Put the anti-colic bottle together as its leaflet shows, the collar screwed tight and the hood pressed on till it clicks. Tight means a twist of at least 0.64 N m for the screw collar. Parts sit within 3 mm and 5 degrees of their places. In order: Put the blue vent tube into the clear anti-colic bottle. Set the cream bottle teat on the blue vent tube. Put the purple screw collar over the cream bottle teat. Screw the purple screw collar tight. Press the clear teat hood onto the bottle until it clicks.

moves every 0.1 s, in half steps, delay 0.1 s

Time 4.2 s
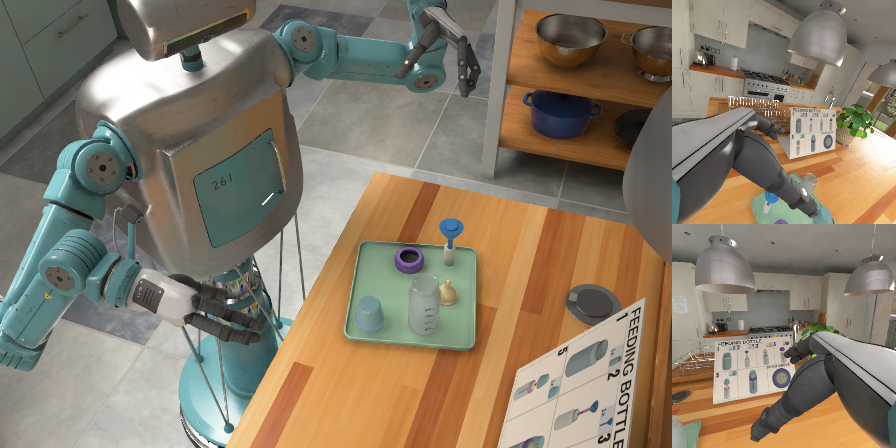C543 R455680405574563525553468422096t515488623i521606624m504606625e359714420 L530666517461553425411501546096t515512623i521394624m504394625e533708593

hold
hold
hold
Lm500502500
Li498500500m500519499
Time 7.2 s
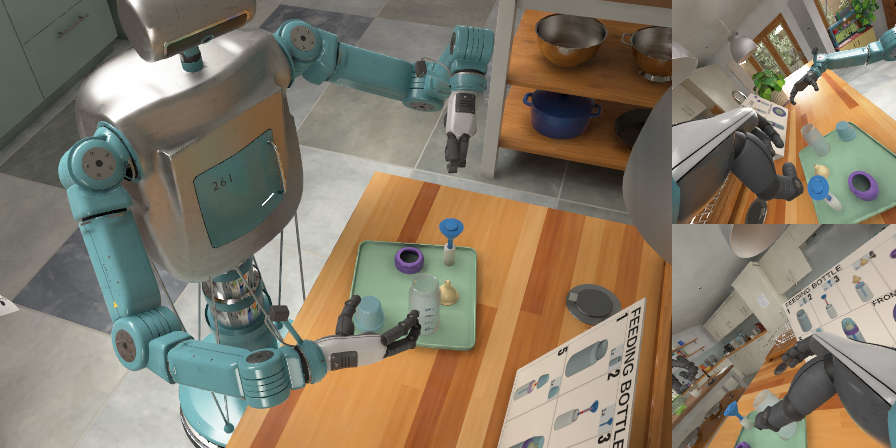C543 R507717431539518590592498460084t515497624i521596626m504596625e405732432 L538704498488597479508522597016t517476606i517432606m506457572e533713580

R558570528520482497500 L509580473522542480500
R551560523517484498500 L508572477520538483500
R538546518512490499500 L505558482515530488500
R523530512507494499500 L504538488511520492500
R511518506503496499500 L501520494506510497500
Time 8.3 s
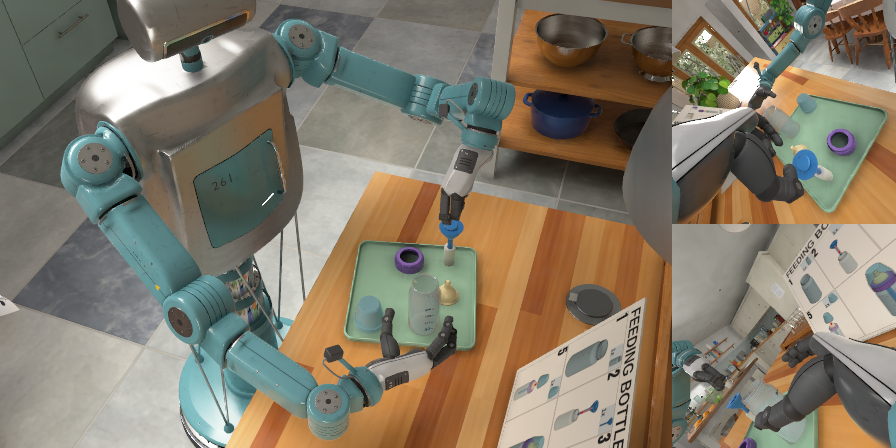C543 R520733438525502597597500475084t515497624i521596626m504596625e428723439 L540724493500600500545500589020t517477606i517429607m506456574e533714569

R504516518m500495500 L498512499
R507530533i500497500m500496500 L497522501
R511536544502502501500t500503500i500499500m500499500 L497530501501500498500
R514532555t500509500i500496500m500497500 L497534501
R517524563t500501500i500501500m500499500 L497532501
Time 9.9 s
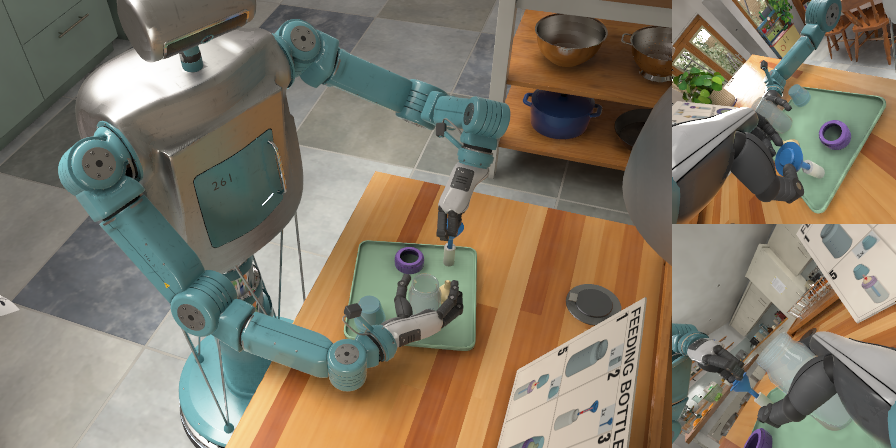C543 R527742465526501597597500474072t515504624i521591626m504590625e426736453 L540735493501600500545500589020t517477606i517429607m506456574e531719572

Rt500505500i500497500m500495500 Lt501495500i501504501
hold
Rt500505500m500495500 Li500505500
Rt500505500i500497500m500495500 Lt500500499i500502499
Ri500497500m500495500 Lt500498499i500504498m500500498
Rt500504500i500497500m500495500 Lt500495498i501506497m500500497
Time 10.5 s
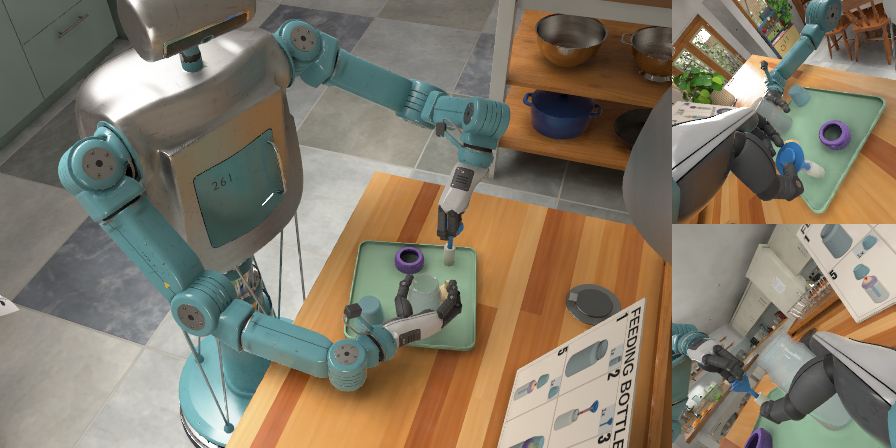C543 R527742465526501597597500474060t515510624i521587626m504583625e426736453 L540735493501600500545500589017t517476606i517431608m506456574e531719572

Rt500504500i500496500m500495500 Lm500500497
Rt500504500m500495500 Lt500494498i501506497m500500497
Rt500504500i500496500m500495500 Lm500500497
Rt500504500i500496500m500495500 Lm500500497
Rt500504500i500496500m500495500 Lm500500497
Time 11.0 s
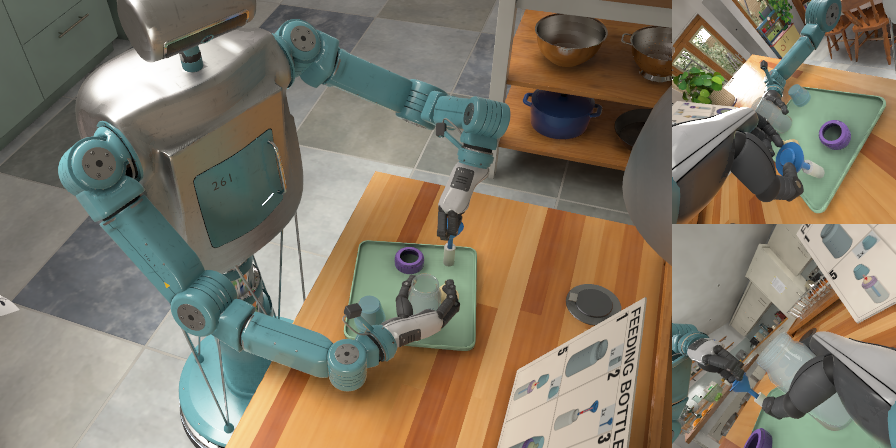C543 R527742465526501597597500474048t515516624i521582626m504576625e426736453 L540735493501600500545500589017t517476606i517431608m506456569e531719572

Rt500504500i500495500m500495500
Rt500504500i500495500m500495500 Lm500500497
Rt500504500i500494500m500495500
Rt500504500i500494500m500495500 Lm500500497
Rt500499500i500494500m500495500
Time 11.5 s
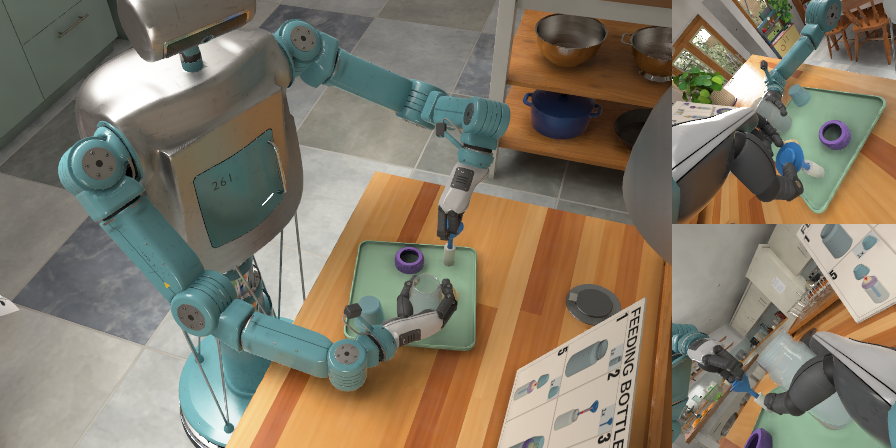C543 R527742465526501597597500474035t516521624i521574626m504568625e426736453 L540735493501600500545500589017t517476606i517431608m506456565e531719572

Ri500499500m500495500
Rm500495500 Lm500499499
Rm500495500
Rm500495500
Rm500495500
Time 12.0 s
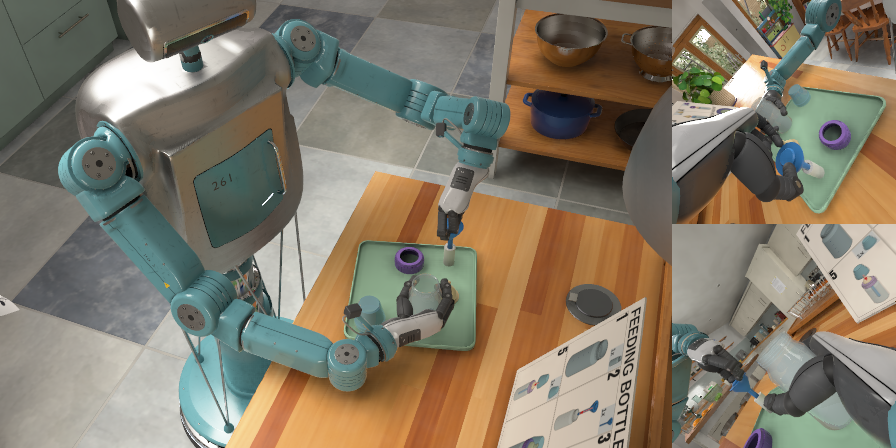C543 R527742465526501597597500474032t515520624i521572626m504561625e426736453 L540735493501600500545500589018t517476606i517431608m506455563e531719572

Rm500495500
Rm500495500
Rm500495500
Rt500503500i500498500m500500499
Rt500507499i500495499m500500499
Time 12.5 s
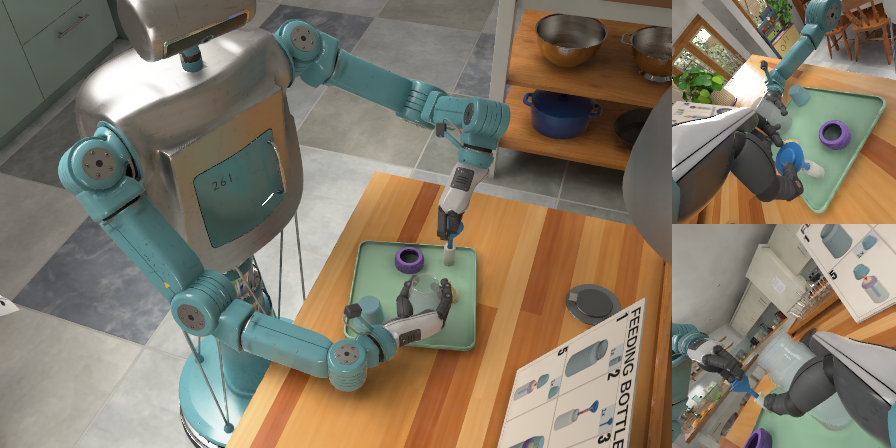C543 R527742465526501597597500474029t515519624i521572626m504554626e426736453 L540735493501600500545500589018t517476606i517431608m506455563e531719572

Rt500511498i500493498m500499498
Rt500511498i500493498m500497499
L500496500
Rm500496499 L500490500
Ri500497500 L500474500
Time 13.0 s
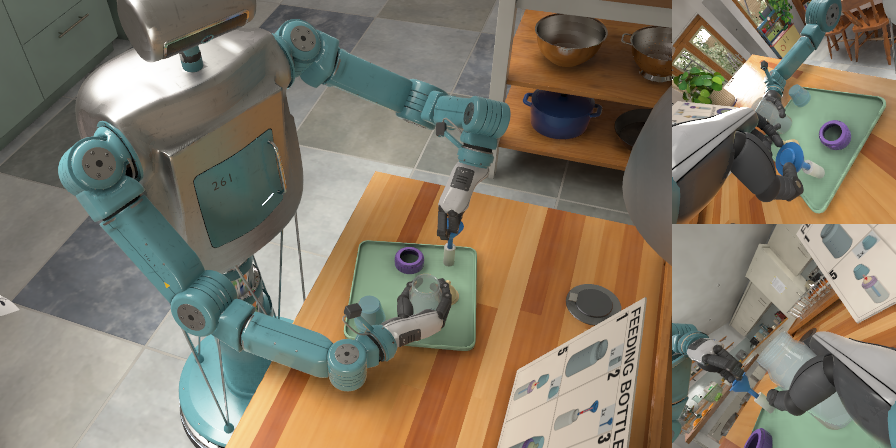C543 R527742465526501597597500474018t515526623i521566624m504553624e426736453 L540735493501600500545500589018t517476606i517431608m506455563e531719572

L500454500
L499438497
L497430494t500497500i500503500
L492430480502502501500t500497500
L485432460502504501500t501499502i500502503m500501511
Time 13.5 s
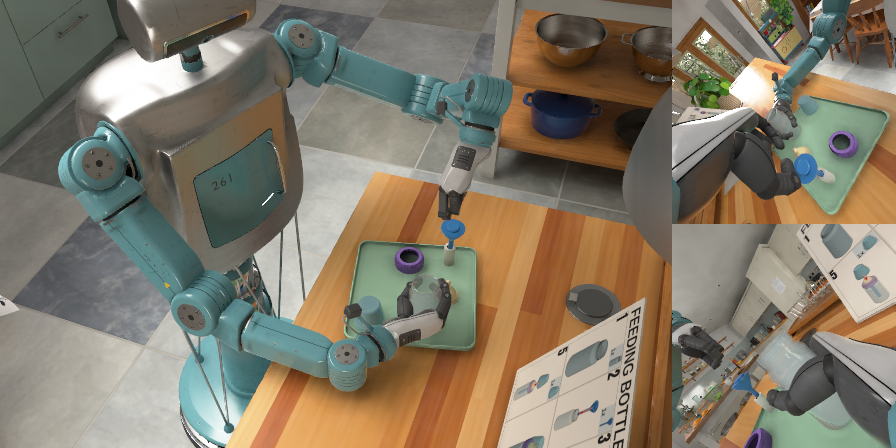C543 R527742465526501597597500474018t515526623i521566624m504552624e426736453 L539721492501600500545500589008t517470605i518437605m506455563e533713568

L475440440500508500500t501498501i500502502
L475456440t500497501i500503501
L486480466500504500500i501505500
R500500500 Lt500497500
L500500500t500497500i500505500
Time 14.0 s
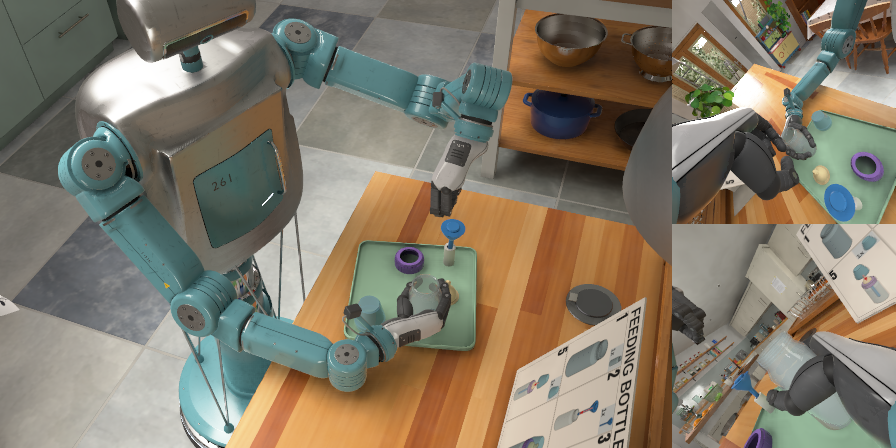C543 R527742465526501597597500474018t515526623i521566624m504552624e426736453 L535710481500600500549499587002t517466606i519441608m506456574e534704554

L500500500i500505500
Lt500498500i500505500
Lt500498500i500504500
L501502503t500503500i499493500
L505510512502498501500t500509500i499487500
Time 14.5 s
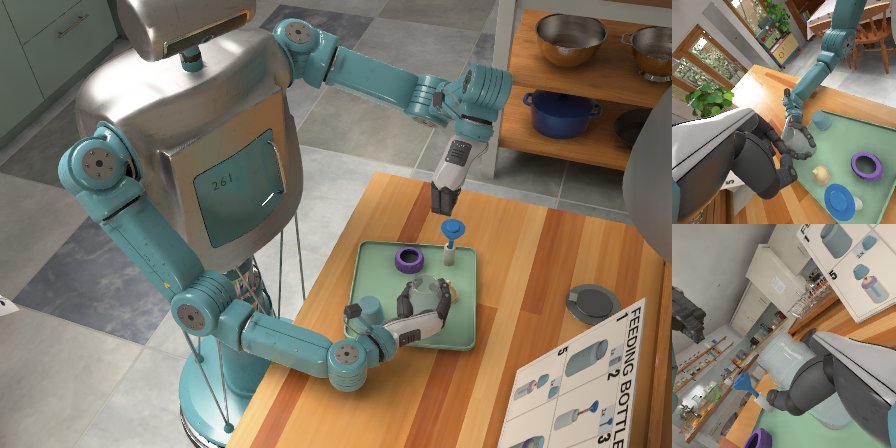C543 R527742465526501597597500474018t515526623i521566624m504552624e426736453 L535710481500600500549500587000t517463606i519447608m506456574e534704554

L511522522504498502500t499514501i498483500
L517544536505496503500t499512500i498487500
L522562543505494503500
L520570540505496503500
L515568531505496503500
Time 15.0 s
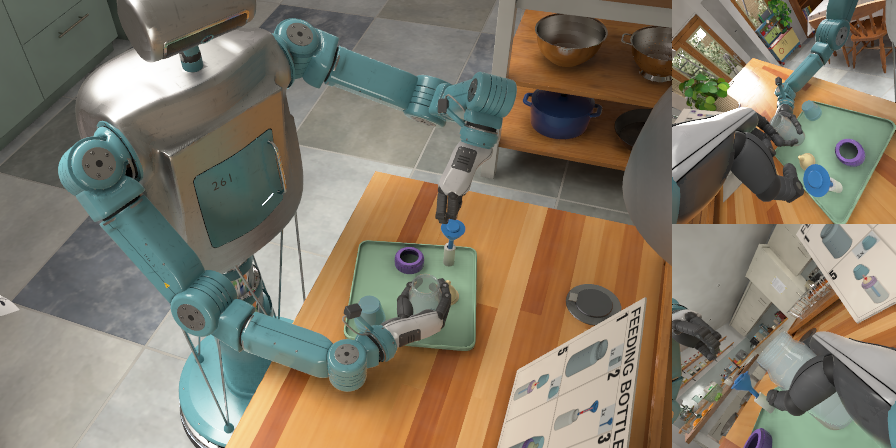C543 R527742465526501597597500474018t515526623i521566624m504552624e426736453 L539720489498600504546498589020t517477606i517429608m506456574e534709561

L509560518
L503548508
L501538503
L500530500
L500520500
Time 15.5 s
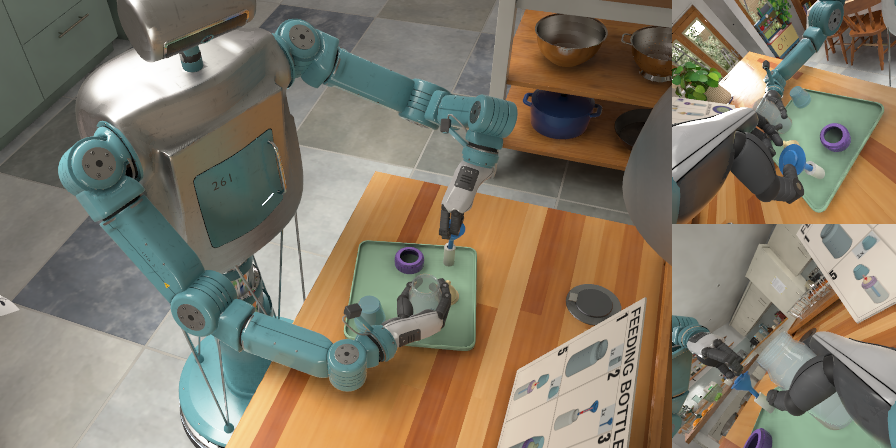C543 R527742465526501597597500474018t515526623i521566624m504552624e426736453 L540733492497600506545496589020t517478606i517428608m506456574e532716568

L500512500
hold
hold
Li500501500
L499496497t500499500
L499492497499500502500t501497500i501504499m500500499
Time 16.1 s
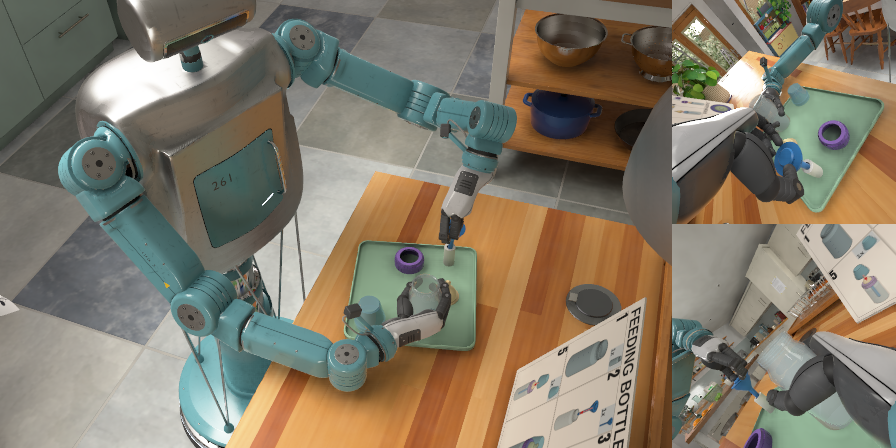C543 R527742465526501597597500474018t515526623i521566624m504552624e426736453 L540735492497600506545496589020t517478606i517428608m506456574e531717569

L500494500496500503500t501494499i501506498m500500497
L503500504491500504500t501494499i501506498
L503506504t500501500i500500501m500500501
L501508503i499497501m500500503
hold
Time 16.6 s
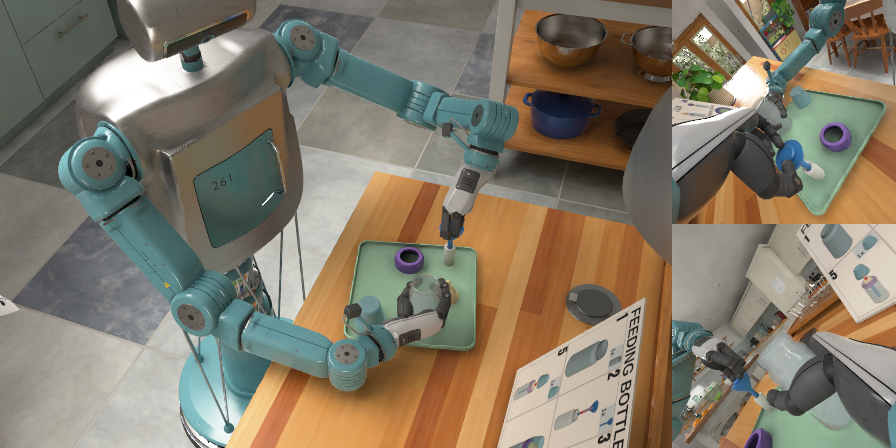C543 R527742465526501597597500474018t515526623i521566624m504552624e426736453 L540735492495600501545501589014t517473605i517433607m506456572e531718570

hold
Lt500501501
Li500499501
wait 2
Lt500496500i500504500
Li500505500
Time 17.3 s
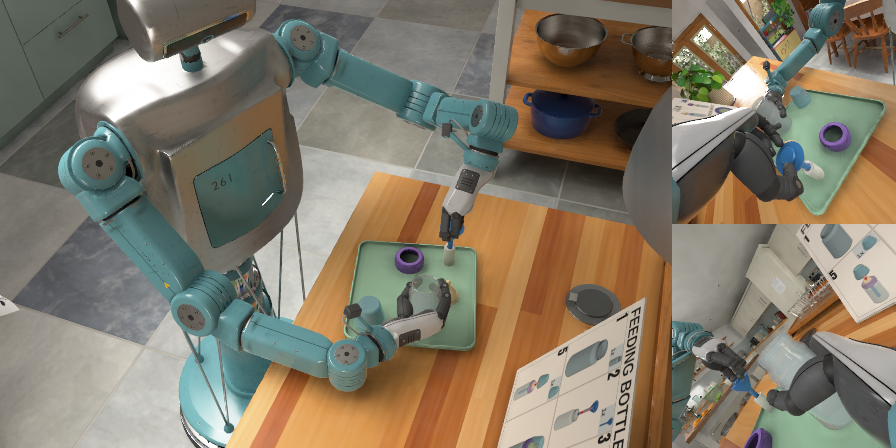C543 R527742465526501597597500474018t515526623i521566624m504552624e426736453 L540735492495600501545501589017t517476606i517431607m506456574e531718570

Lt500496500
Lt501497500i501505500
Li501505500
Lt500502500i500501500
Lt500499499i500502498m500500498
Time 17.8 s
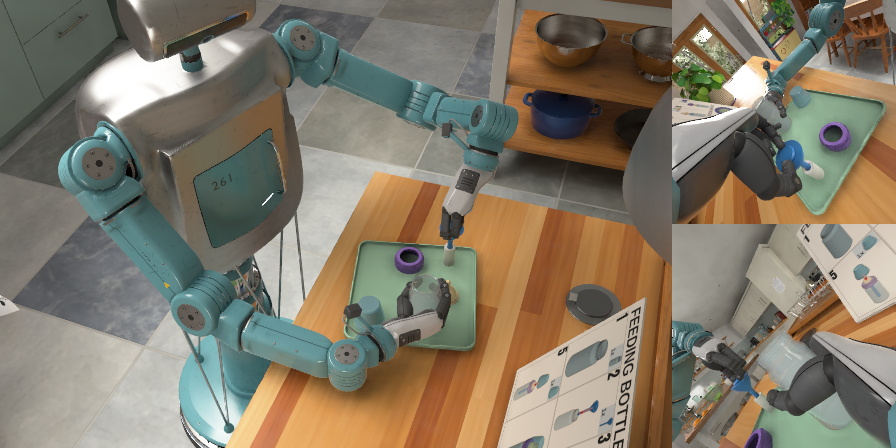C543 R527742465526501597597500474018t515526623i521566624m504552624e426736453 L540735492495600501545501589011t517472606i518436608m506456574e531718570

Rt501507499m500499500 Lt500498499i500502498m500500497
L500500500t500496499i500503499m500500497
L500496500i501504499m500500497
L500486500t500496499i501505499m500500497
L500472500t500498499i501504499m500500497
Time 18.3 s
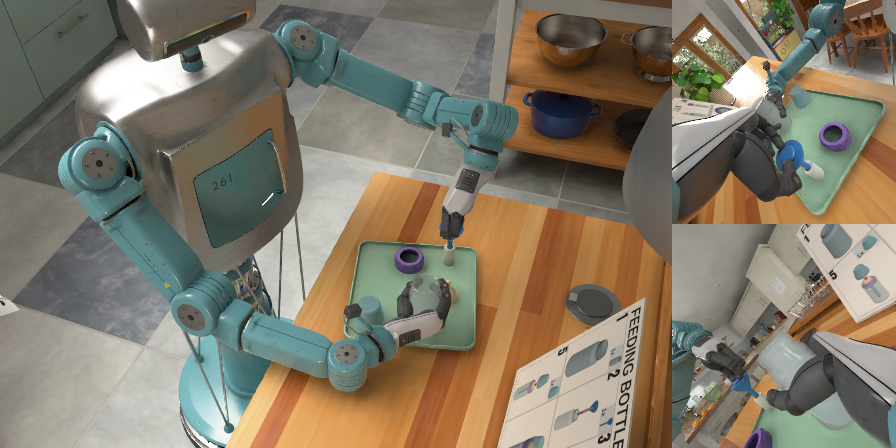C543 R527742465526501597597500474018t516526623i521566624m504553625e426736453 L540735492495600502545501589010t517471606i518436608m506456571e531718570

L501464498t500499499m500500497
L501468498m500500497
L500478500
hold
hold
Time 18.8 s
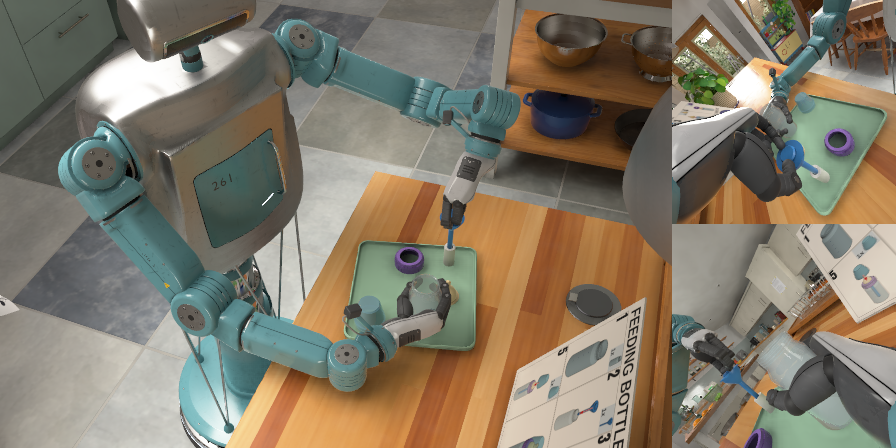C543 R527742465526501597597500474018t516526623i521566624m504553625e426736453 L541728492495600501545501589010t518471606i518436608m506456566e533715568

L500500500
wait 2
L500492500
L500480500
L497462496
L497446489
L490438472499504502500
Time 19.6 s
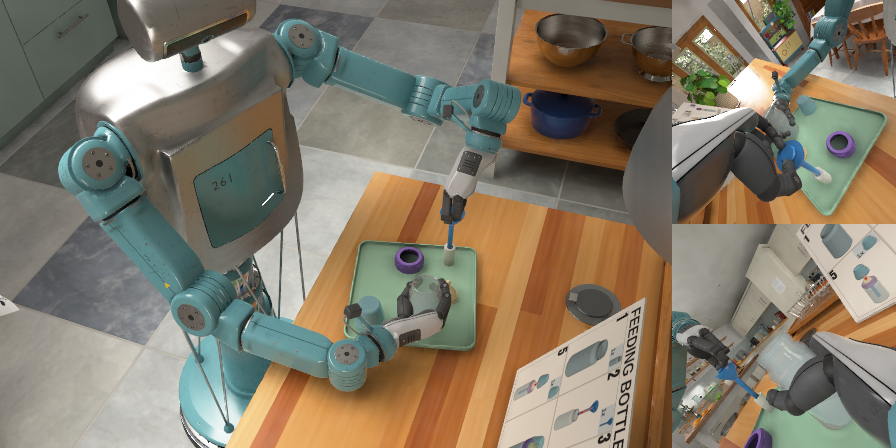C543 R527742465526501597597500474018t516526623i521566624m504553625e426736453 L540723492495600501545501589010t518472606i518436608m506456566e534713567

L481440454499506502500
L474444434497508501500
L469450421496508500500
L466458414496508500500
L465466412496510500500t499498499
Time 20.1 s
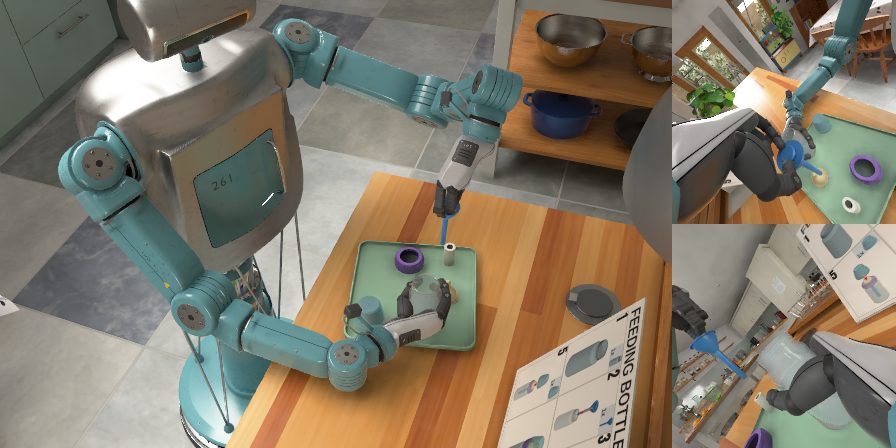C543 R527742465526501597597500474018t516526623i521566624m504553625e426736453 L535708479494600500549503587010t518472606i518436608m506456566e534703551

L465474412496510500500i500504498
L465480416496508500500t500497499i501505498m500499499
L474488434496506500500t500496498i501506497m500499498
L482494457
L492500480498502499500t500495497m500500498e497486492
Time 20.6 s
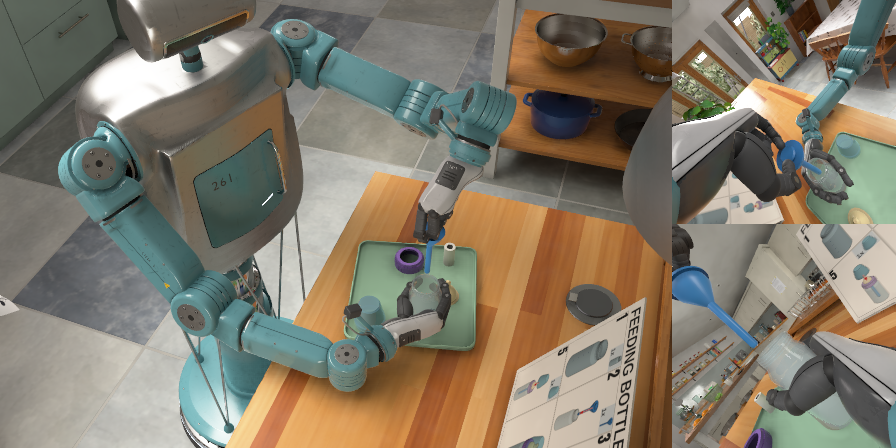C543 R527742465526501597597500474018t516526623i521566624m504553625e426736453 L526702457494600498556506583010t517471607i518437608m506455565e528694533

Lt500497498i501505498e502492501
Lt500499499i500503499
L500500500m500500501
Lm500500502
L500504500m500501503
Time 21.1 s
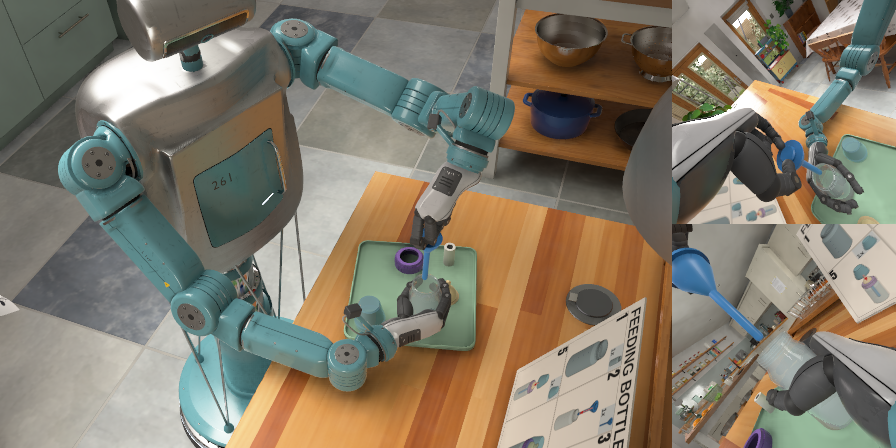C543 R527742465526501597597500474018t516526623i521566624m504553625e426736453 L525702455494600497557506582010t517471607i518436608m506455564e527692532

L497514501499500497500
L497534501498500495500
L497560501
L500582500499500497500
L500590500
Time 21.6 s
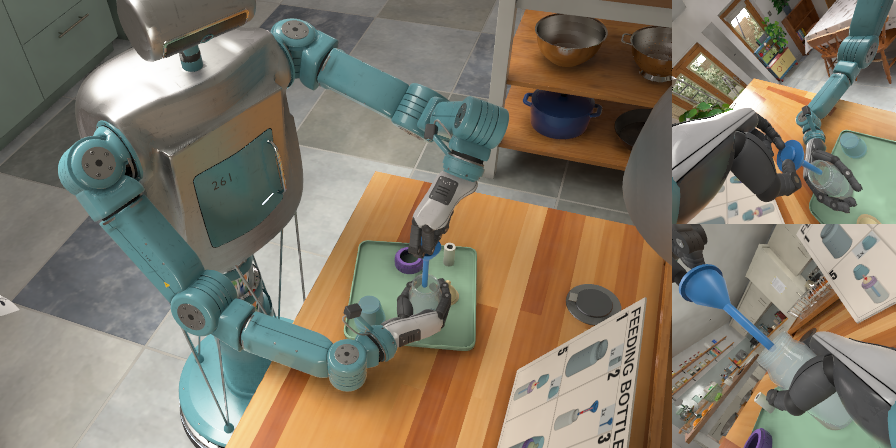C543 R527742465526501597597500474018t516526623i521566624m504553625e426736453 L525709455496600496557505582010t517471607i518436608m506456566e527697533

L500586500
L500570500
L500550500
Rt499507499m500497499 L500528500
L500512500
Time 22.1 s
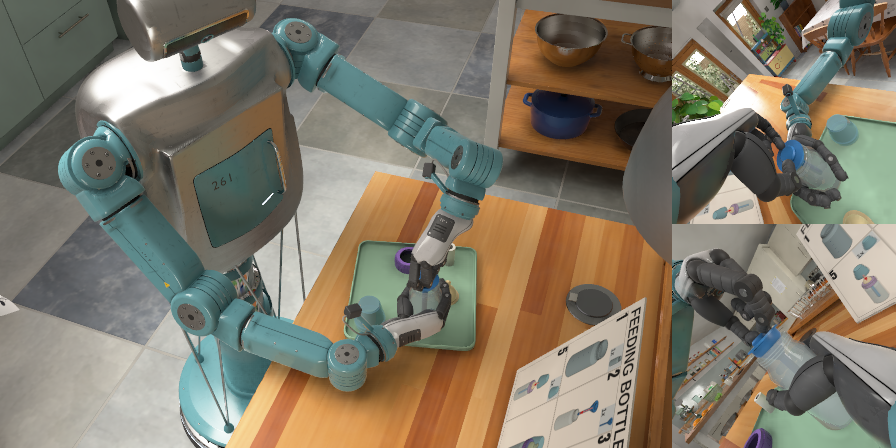C543 R527742465526501597597500474018t516526623i521566624m504553625e426736453 L525728454497600496557505582010t517471607i518436608m506456566e526709537

hold
L500500500
hold
L500500500
hold
Li500501499
Lt500501500i500499500
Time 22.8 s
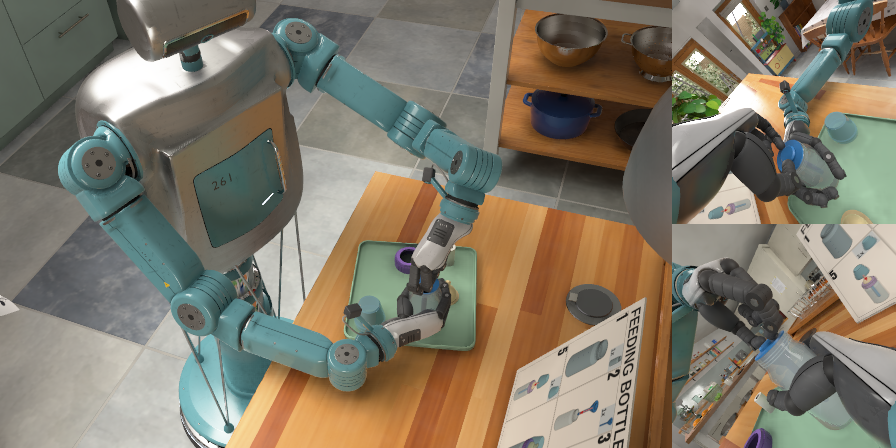C543 R527742465526501597597500474018t515526623i521566624m504552624e426736453 L525730454497600496557505582010t517471607i518436608m506456566e526709538

hold
Lt500503500i500498500
Lt499506500i499494500m500500503
Lt499505500m500500505
Lt500503500m500500506
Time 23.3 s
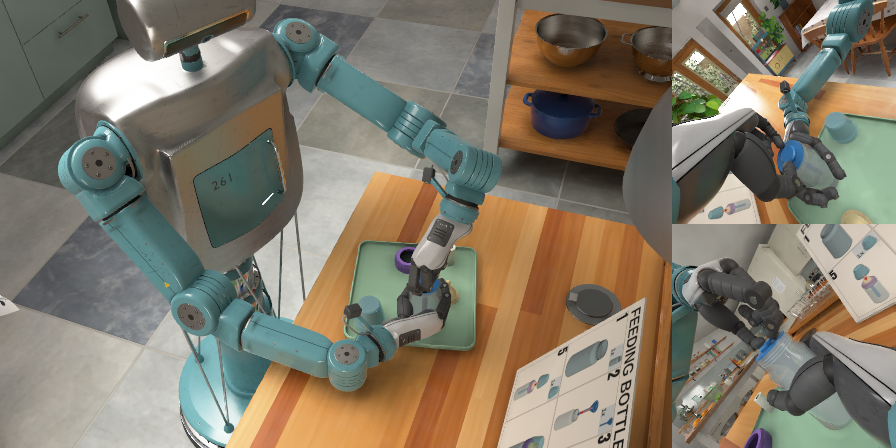C543 R527742465526501597597500474018t515526623i521566624m504552624e426736453 L525730454497600496557505582016t517475606i517432608m506456568e526709538

Li500498499
L500492500500502500500m500500503
L501482503500504500500
L506476510496514500500
L511476517490528502500
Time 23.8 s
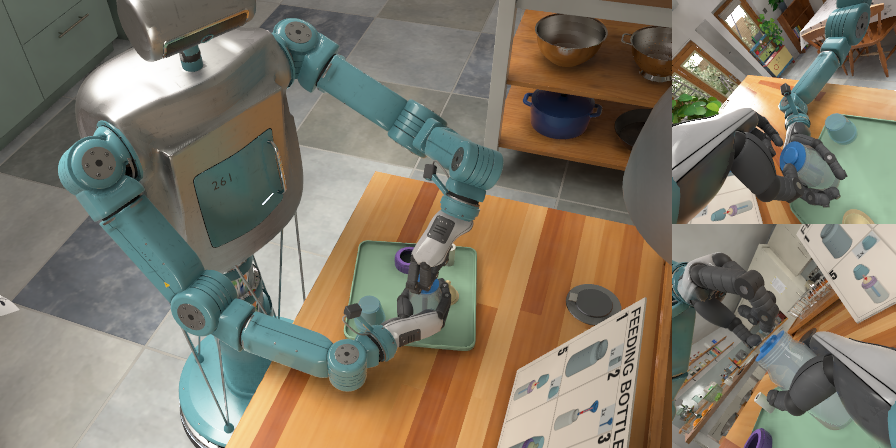C543 R527742465526501597597500474018t515526623i521566624m504552624e426736453 L525728455497600496559505580019t517477606i517429607m506457574e526708537

L516488526484542501500
Rt501507499 L519502533480552499500
L520512535480556496500
L521514534480556494500
L520518531480556492500
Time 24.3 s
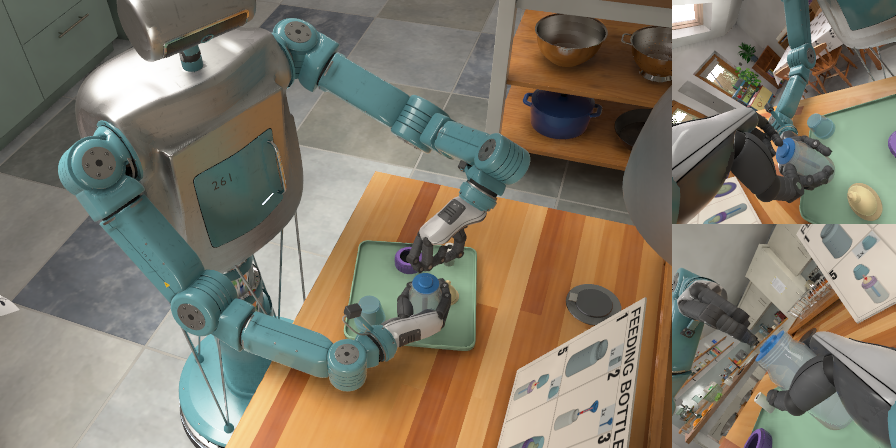C543 R527742465526501597597500474018t515526623i521566624m504552624e426736453 L530727462494598482587514548019t517477606i517429607m506457574e527707539

L518524530478558491500
L516530529479558489500
L515534528478556486500e507490499
L513538523478552486500e508490506
L512544520478548486500e504498505
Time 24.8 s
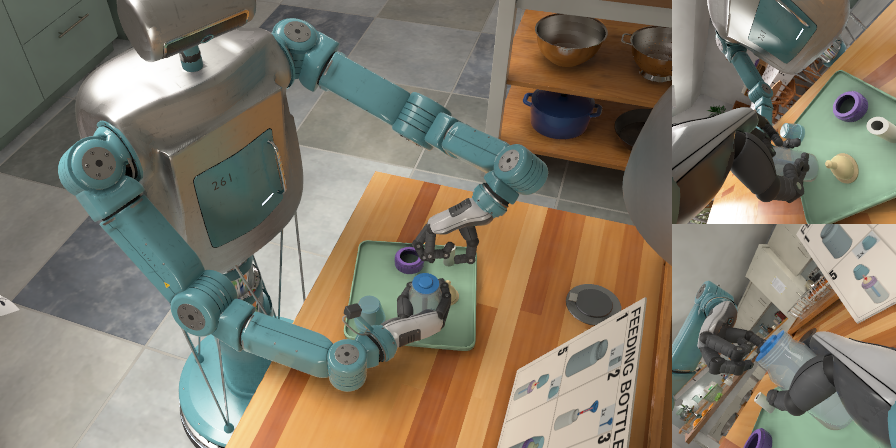C543 R527742465526501597597500474018t515526623i521566624m504552624e426736453 L534734469490594466599510496019t517477606i517429607m506457574e528705538

L507540513484538487500e498502499
L503532506489528490500e497504496
L501516503494514495500
hold
L500500500500500500500
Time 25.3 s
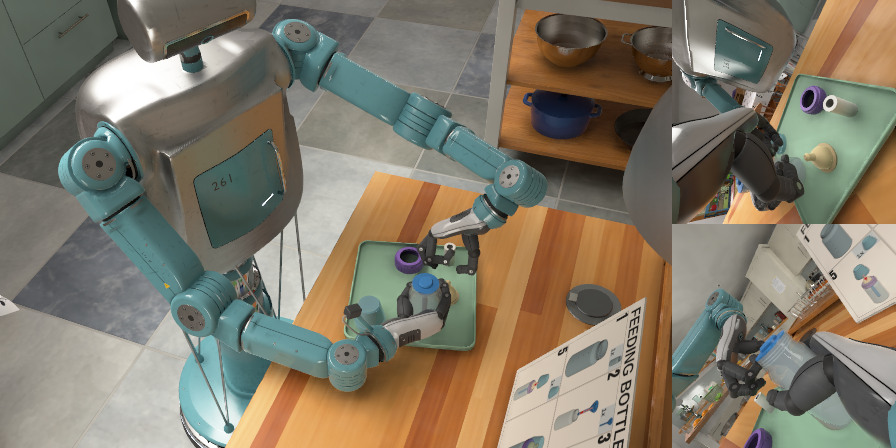C543 R527742465526501597597500474018t515526623i521566624m504552624e426736453 L535741471487590459596500471019t517477606i517429607m506457574e528705539

hold
hold
L501512498
L501526498
L501540498
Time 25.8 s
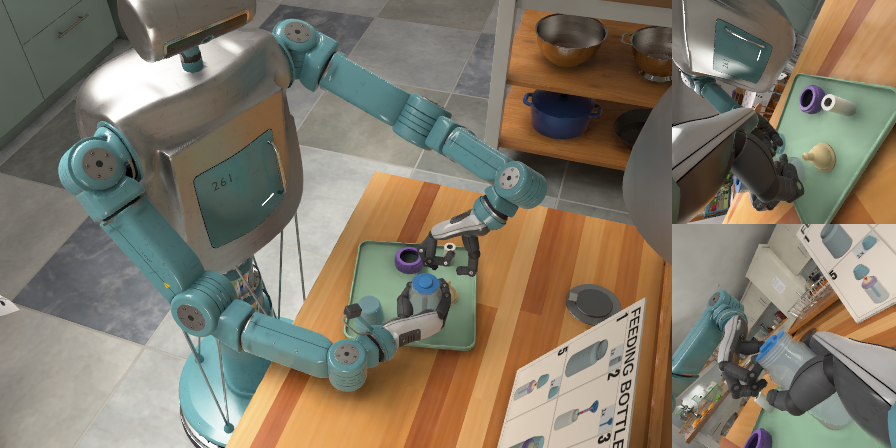C543 R527742465526501597597500474018t515526623i521566624m504552624e426736453 L535743471487590459596500471019t517477606i517429607m506457574e528705538

L499546497
L500540500
L500524500
hold
hold
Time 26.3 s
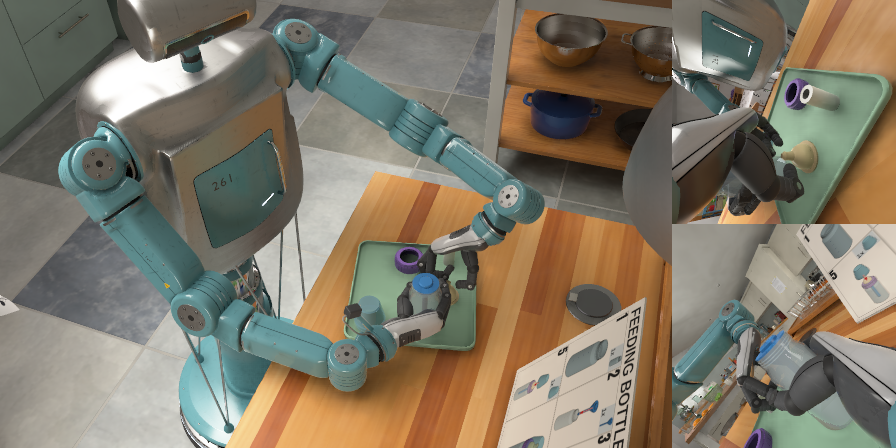C543 R527742465526501597597500474018t515526623i521566624m504552624e426736453 L535752470487590459596500471019t517477606i517429607m506457574e526708537

L500500500
hold
hold
Lt500495500i500505500
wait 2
Li501505500
Li501505500
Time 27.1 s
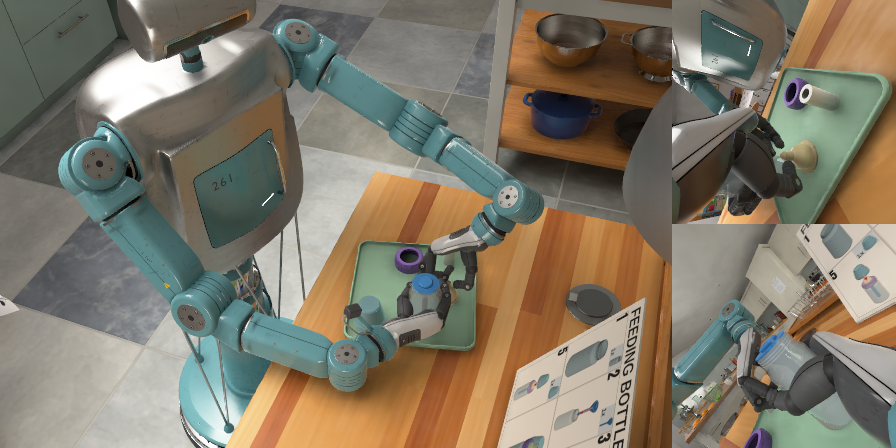C543 R527742465526501597597500474018t515526623i521566624m504552624e426736453 L535752470487590459596500471012t517473607i517434607m506457574e526708537

Lt501498500
Lt500497500i500505500
Lt500496500i500505500
Lt500496500i500505500
Lt500496500i500505500
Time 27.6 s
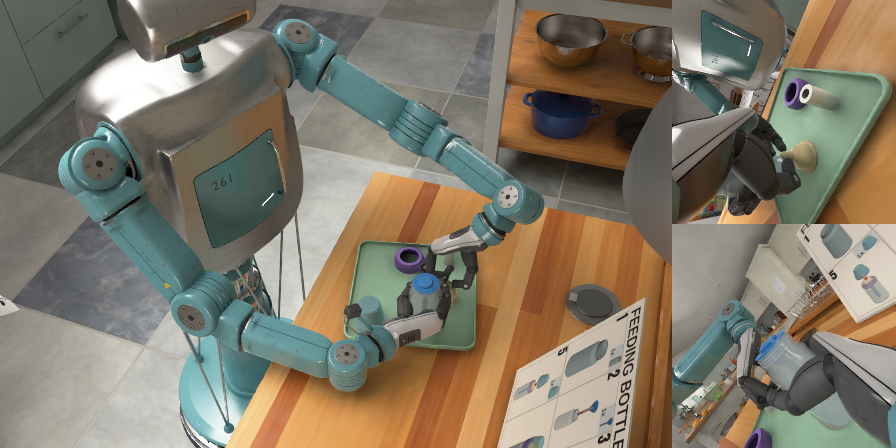C543 R527742465526501597597500474018t515526623i521566624m504552624e426736453 L535752470487590459596500471005t517469607i518441608m506457574e526708537

Li500505500
Lt500501499i500501499
Lt501499498i501502498m500500498
Lm500500497
L500496500t501497499m500500497
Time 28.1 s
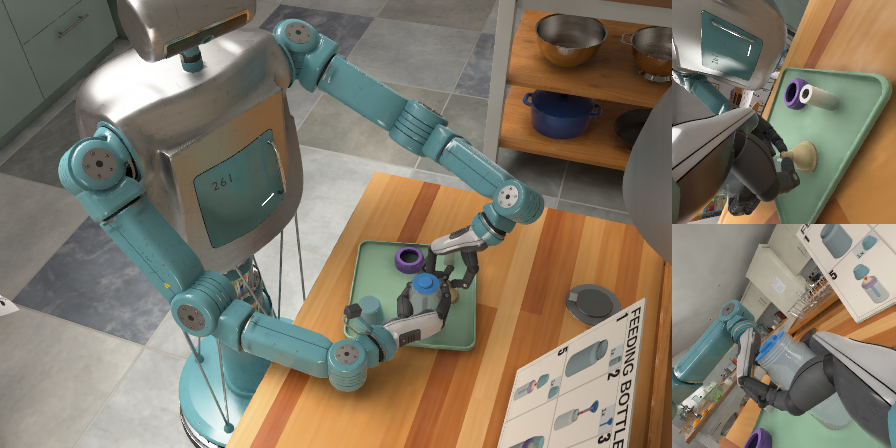C543 R527742465526501597597500474018t515526623i521566624m504552624e426736453 L535752470487590459596500471002t518468606i519444607m506456573e526708537

L500490500i500502499m500500497
L500472504i500503499m500500497
L503450511m500500497
L504430518501494498500m500500497e524476531
L503414520501488498500e531466544
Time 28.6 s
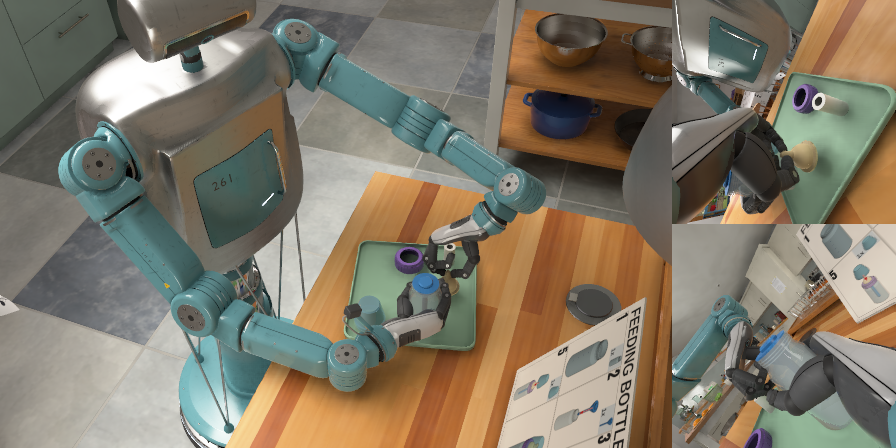C543 R527742465526501597597500474018t515526623i521566624m504552624e426736453 L536744472488590459596500471001t518466606i519444608m507456568e528707539

L494408511500480500500e530464541
L483408493501472503500e520470526
L473418470501468503500
L464434447499468502500
L458454430497472501500
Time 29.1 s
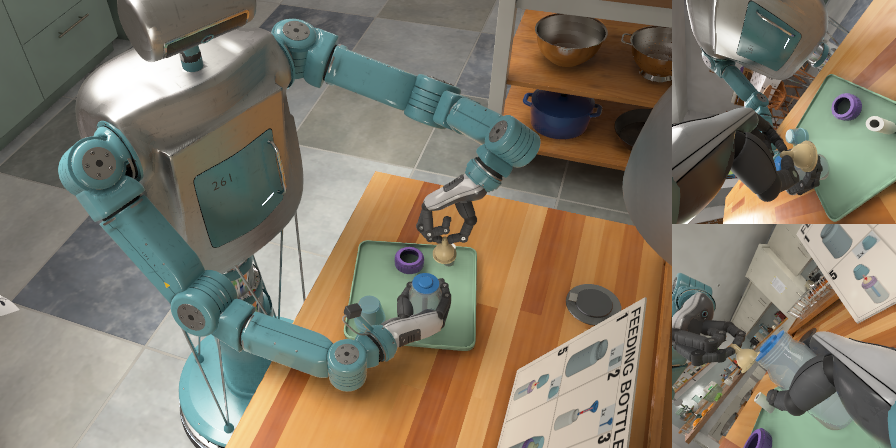C543 R527742465526501597597500474018t515526623i521566624m504552624e426736453 L532722470497591458600500493001t518466606i519444608m507456567e534699547

L456474425498478499500
L465488434500484500500
L477498454
L488502476
hold
